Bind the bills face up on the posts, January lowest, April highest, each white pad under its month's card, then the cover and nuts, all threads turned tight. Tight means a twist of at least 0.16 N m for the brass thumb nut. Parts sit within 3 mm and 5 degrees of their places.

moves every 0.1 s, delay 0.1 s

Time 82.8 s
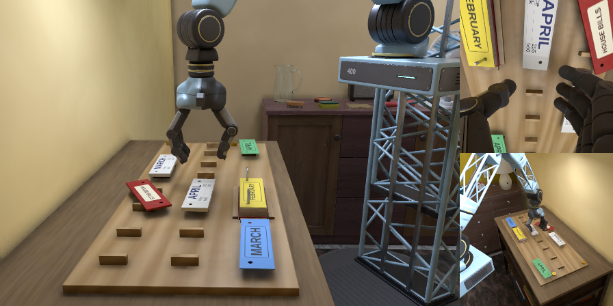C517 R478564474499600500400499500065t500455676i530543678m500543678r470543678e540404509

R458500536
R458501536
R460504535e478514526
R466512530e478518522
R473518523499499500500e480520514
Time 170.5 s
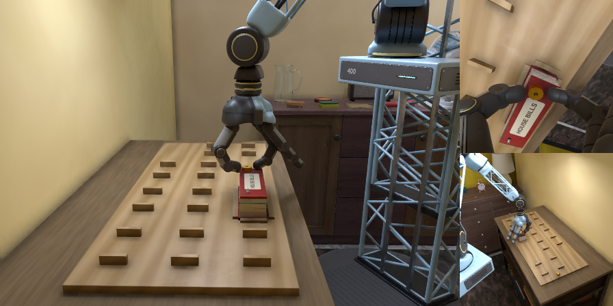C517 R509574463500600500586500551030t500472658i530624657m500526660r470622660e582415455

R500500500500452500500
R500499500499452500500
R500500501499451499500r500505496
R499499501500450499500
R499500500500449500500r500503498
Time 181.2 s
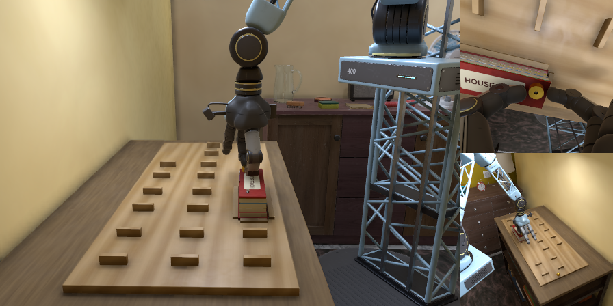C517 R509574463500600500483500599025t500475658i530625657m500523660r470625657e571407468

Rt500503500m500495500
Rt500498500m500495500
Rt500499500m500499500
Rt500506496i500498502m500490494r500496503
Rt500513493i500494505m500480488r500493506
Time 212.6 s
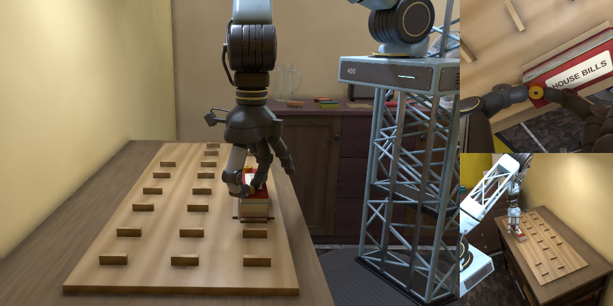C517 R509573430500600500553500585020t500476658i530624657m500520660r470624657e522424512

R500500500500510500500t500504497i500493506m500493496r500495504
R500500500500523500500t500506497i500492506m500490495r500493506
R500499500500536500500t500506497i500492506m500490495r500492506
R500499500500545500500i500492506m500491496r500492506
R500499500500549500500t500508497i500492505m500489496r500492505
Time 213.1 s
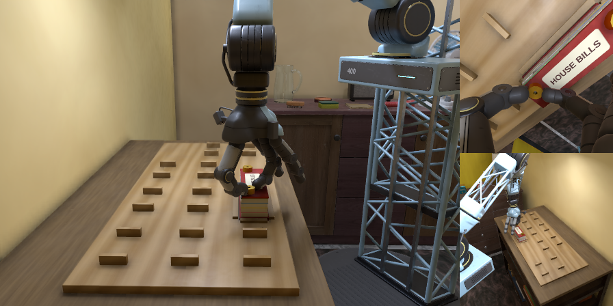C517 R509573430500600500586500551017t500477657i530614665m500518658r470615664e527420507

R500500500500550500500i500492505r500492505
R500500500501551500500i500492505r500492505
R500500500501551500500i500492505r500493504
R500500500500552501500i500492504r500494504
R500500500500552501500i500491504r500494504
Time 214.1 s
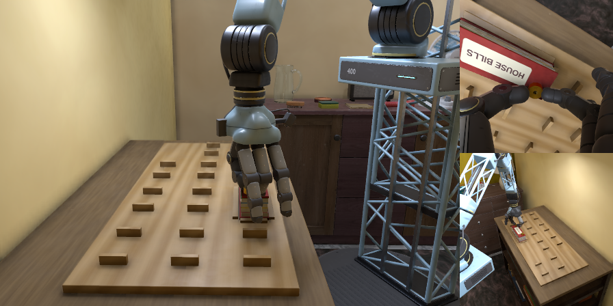C517 R509573429500600500520500402016t500478657i530595676m500517659r470596676e547411486

R501500500501552500500
R501501500500552500500
R501501500500552501500
R501500500501552501500
R501500500501552500500
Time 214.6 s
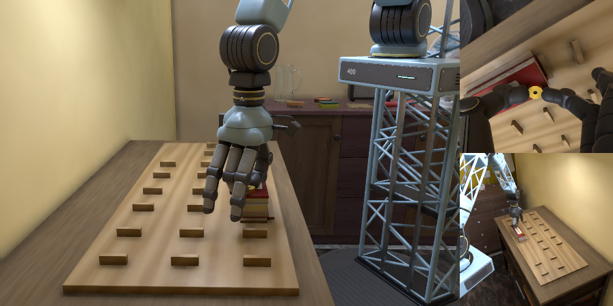C517 R508573430500600500432500427017t500477657i530595676m500517659r470594676e557410476

R501501500500552500500
R501501500500552501500
R502500500501552501500
R501500499501553500500
R501501499500553500500
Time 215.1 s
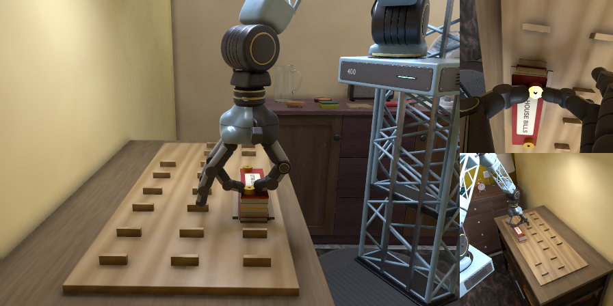C517 R509573430500600500401500515017t500478657i530595676m500518659r470594676e567412467

R501501500500552501500t500506498m500492496
R501501500501547501500t500503499m500496498
R501500499501538500500t500499500m500499500
R500500499500525500500m500501500
R500501500500512500500t500499500
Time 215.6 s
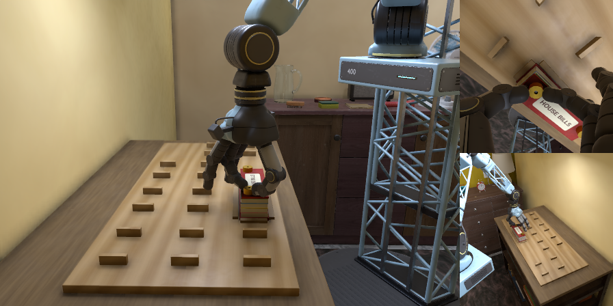C517 R509573430500600500438500579019t500477657i530595676m500519660r470594676e575415459

Rt500499500
Rt500498500i500502499m500502500r500502499
Rt500494500i500506498m500506500r500506497
Ri500515492m500507500r500517491
Rt500497500i500517490m500504500r500520488
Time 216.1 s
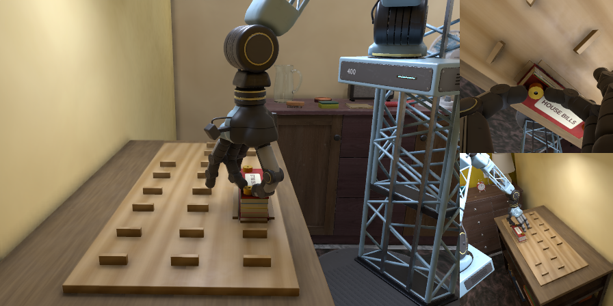C517 R509573430500600500440500580028t500472657i530602673m500524660r470602673e576415459

Rt500500501i500516490r500519487
R500500500500492500500i500513491r500513491
R500500500500479500500i500511492r500508494
R499499500500465500500i500507494r500505496
R499499501500454500500i500504496
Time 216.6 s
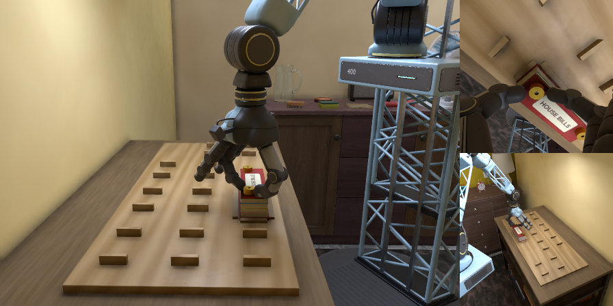C517 R509574430500600500420500561030t500472658i530623659m500526660r470622660e573414461

R500500500500448499500r500504496
R500500500500446499500r500503497
R500500500499451499500t500504500m500497501
R500499500499460500500t500505500m500496501
R500499500500474500500m500495500
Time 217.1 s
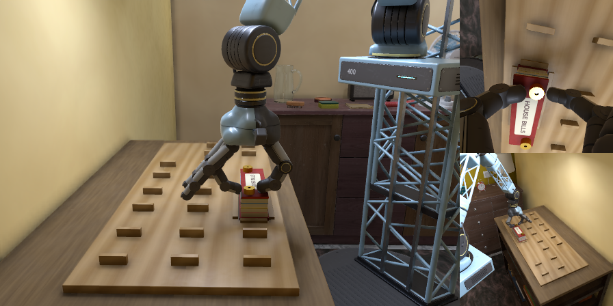C517 R509573430500600500403500476025t500475658i530624657m500524661r470622660e563411471

R500500500500489500500t500503500m500499500
R500500500500497499500t500503500r500503497
Rt500503500
R500500500500508500500t500500499i500500501m500496498
R500500500500521501500t500502497i500497503m500491496r500500499
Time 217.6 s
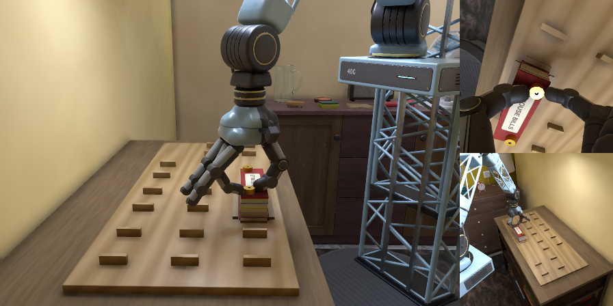C517 R509573430500600500405500469020t500478658i530625657m500522660r470621660e562411471

R500500500500536501500t500505496i500493506m500487494r500496503
R500500501500547500500t500506496i500493506m500488494r500493505
R501499501500553500500t500507497i500492506m500488495r500494504e522505479
R501499501500554501500i500493505r500499501
R501499500500548501500t500503499i500499501m500495498
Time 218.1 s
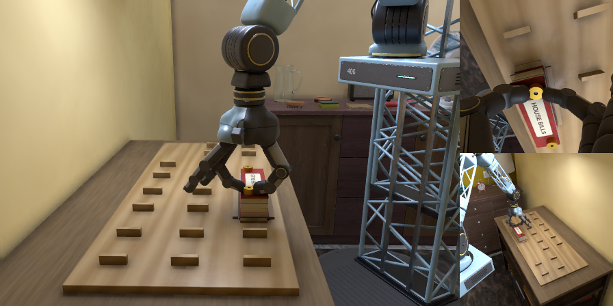C517 R509573430500600500413500549016t500479657i530614665m500518659r470607671e571413462

R500500500500540501500t500500499i500505497m500500499r500506496
R500500500500526500500t500499500
R501500500501512500500m500500499
Rt500499500m500500499
Rt500498499m500501499
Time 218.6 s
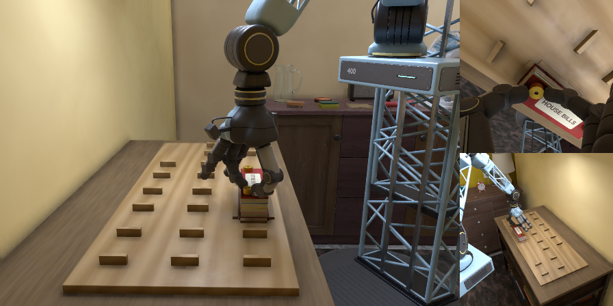C517 R509573430500600500440500580020t500477657i530619662m500521659r470613667e576415458

R500500500500500500500t500495500m500503499
Rt500496500
Rt500498500m500502500
Ri500502498m500501501r500505496
R500500501500497500500t500499501i500504497m500501501r500508494
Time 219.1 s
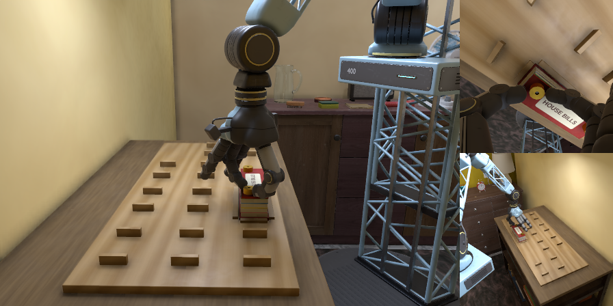C517 R509574430500600500440500580027t500474657i530619662m500524659r470614666e576415458

R500500501500485500500i500504496m500501501r500509492
R499499500500472500500i500503497r500506495
R499499500499459500500i500503497r500505495
R499500500499450499500i500503497
R500500500500447499500
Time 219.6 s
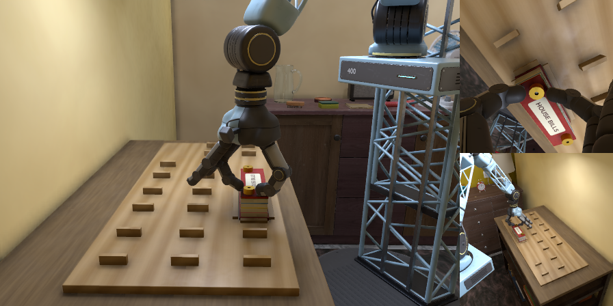C517 R509574430500600500407500536029t500472658i530621661m500525660r470621660e569413464

R500499500500447499500i500503497r500503497
R500499500500446500500i500503497r500503497
R499500501499446500500i500503497r500503497
R500500500500447499500i500503497r500503497
R500499500500447499500i500503497r500503497
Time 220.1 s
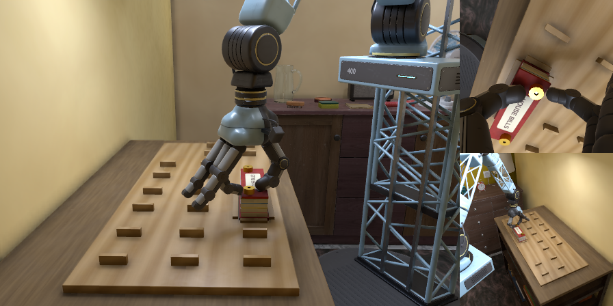C517 R509573430500600500419500442029t500472658i530617663m500525660r470617663e559410474

R500499499500446499500i500503497r500503497
R500500500500446499500
R500500500500447499500i500505496r500505496
R501500500499447499500i500506495r500506495
R501500500499447499500
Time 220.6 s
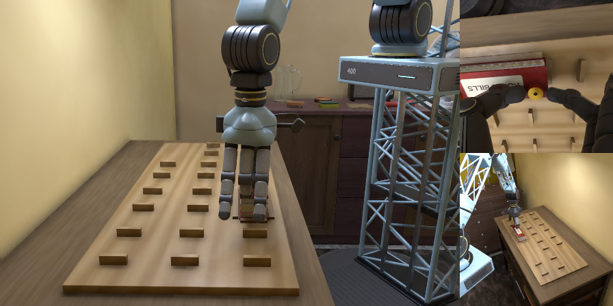C517 R509573429500600500504500400029t500472658i530618663m500525660r470618663e548411485

R500500500499447500500i500505496r500505496e483504518
R500500500500447500500i500505496r500505496
R501500500500446499500i500505496r500505496
R500500501500446499500i500503497r500504496
R500500501500447499500
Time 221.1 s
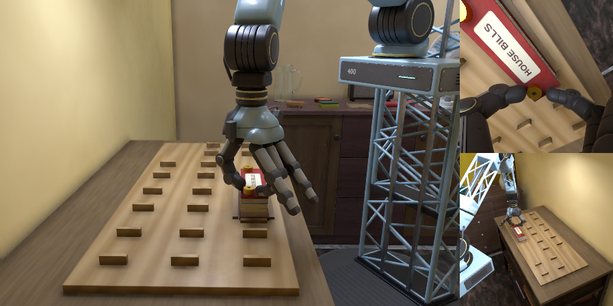C517 R509573429500600500586500448029t500472658i530623658m500525660r470622659e538414495

R501499500500448500500r500503497
R501500500499450500500r500503497
R500501501499457499500
R500500501500466499500
R500500500500481500500
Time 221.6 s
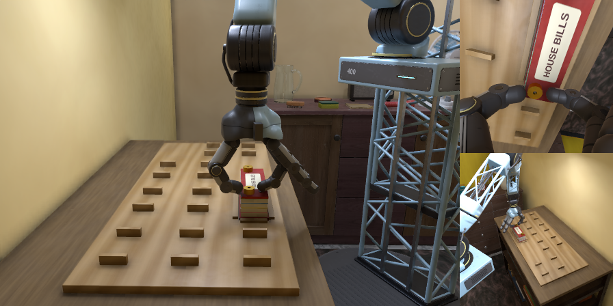C517 R509573430500600500596500529029t500472658i530624657m500525660r470621661e529418504

Rr500503497
hold
R500499500500500500500
Rr500503497
hold
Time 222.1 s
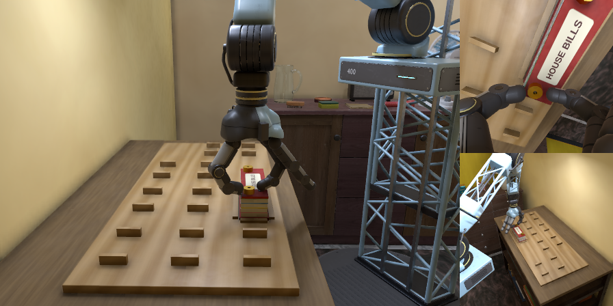C517 R509573430500600500594500535029t500472658i530624657m500525660r470619662e529419505

Rr500503497
Rr500503497
Rr500503497
hold
R500500499r500505496
hold
R501500500r500506495
Rr500505496
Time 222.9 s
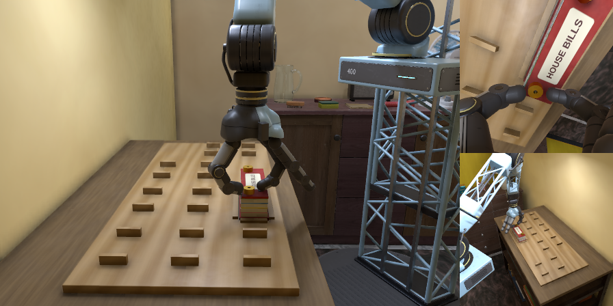C517 R509573429500600500594500534029t500472658i530624657m500525660r470620662e529419504

R500500500r500505496
R499501500
R498501500500499500500t500504500m500497500
Rt500505500m500496500
Rm500496500
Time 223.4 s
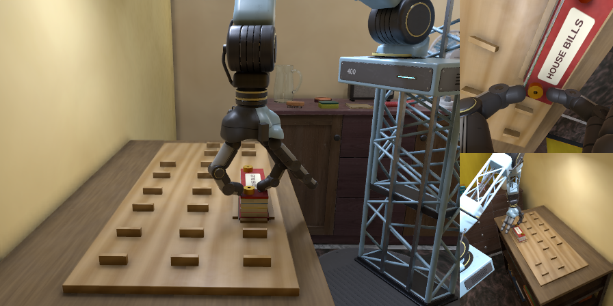C517 R509573429500600500594500535026t500474658i530624657m500523660r470623659e529419505

Rt500504500m500496500
Rm500496500
Rt500498500m500496500
Rt500504497i500497502m500491495r500500499
Rt500512493i500493506m500481488r500497503
R500500500t500518490i500492506m500474483r500494505
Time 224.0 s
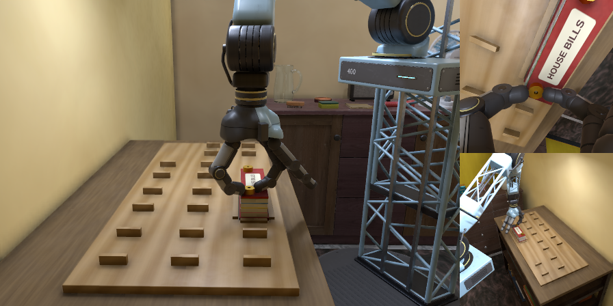C517 R509573429500600500594500535017t500477657i530622659m500518659r470621660e529419504

Rt500516491i500492506r500493506
R500499500500508500500t500517491i500492506m500473484r500492506
R500499500500521500500i500492505r500493505
R500500500500534500500i500492505r500496503
R500500500500544500500i500492505m500473483
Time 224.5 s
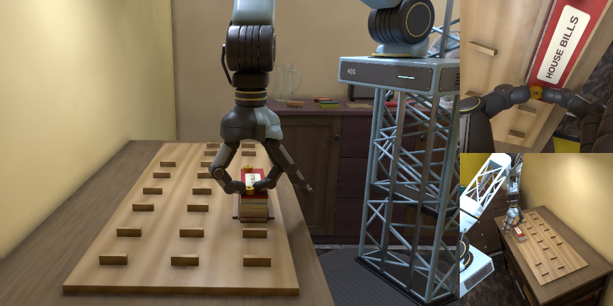C517 R509573429500600500599500516014t500479657i530610668m500517659r470608670e531417502

R500500500500550500500i500492505
R500500500500553501500i500492504r500500499
R500500500501551501500i500491504r500499500
R500500500501544500500
R500500500500536500500i500496502r500494503
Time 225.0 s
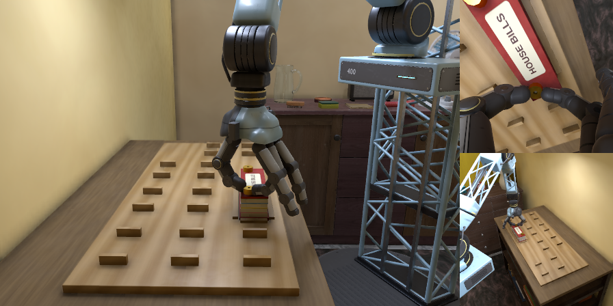C517 R509573429500600500574500433014t500479657i530597675m500517659r470607670e540413492

R500500500500528501500r500493504
R500500500500520501500r500493504
R501500500500510500500r500494503
hold
R501500500500501500500
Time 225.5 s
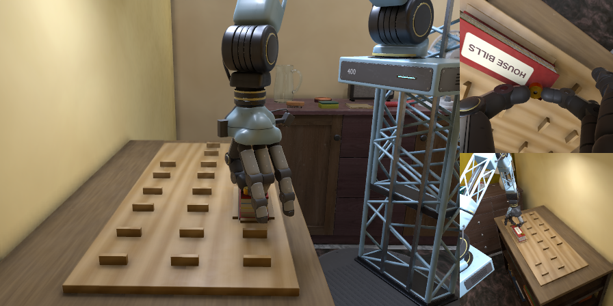C517 R509573429500600500545500411014t500479657i530595676m500517659r470598675e543412489

Rr500497501
hold
R500501500500504500500
R500501500500514500500
R501500500500526500500
